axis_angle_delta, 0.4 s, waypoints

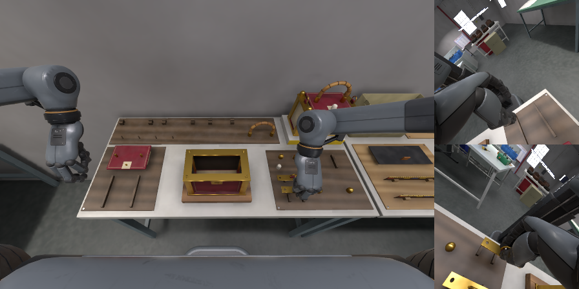R 333 -270 855, 0 0 -100, -100 6 0, 1, tips 16 37 123, 24 54 125, 6 55 124, -13 41 57. L 352 371 969, 1 0 -100, 100 1 1, 33, tips 16 -22 124, 26 -71 125, 6 -71 124, -13 -40 67. Base. Head 0 55. Camera 122 -1 1405, 57 0 -82, 0 -100 0

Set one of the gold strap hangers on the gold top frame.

right position: 1.0 8.0 7.0; rotation: 0.02 0.04 -1.00 21.8; gripper: 0.0; thumb: 0.2 1.6 -0.6; index: -0.1 -0.9 -0.4; middle: 0.0 -0.6 -0.3; ring: 0.0 0.0 0.0
left position: 0.0 0.0 0.0; gripper: 3.3; thumb: 0.0 0.0 0.0; index: 0.0 0.0 0.0; middle: 0.0 0.0 0.0; ring: 0.0 0.0 -0.1
base: 0.0 0.0 0.0
head: 0.1 0.0
